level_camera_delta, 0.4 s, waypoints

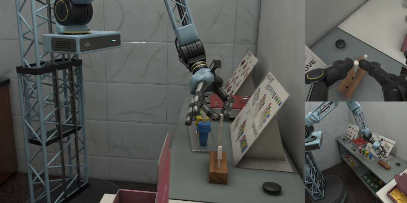R 221 329 1033, 27 63 -73, -92 -4 -38, 8, tips 0 -17 175, 30 102 173, 0 14 178, -30 106 172. Camera 527, 0 27 96, 100 0 0

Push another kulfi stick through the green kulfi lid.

R515481599500488500492t500508497i500493503m500489496r500496502
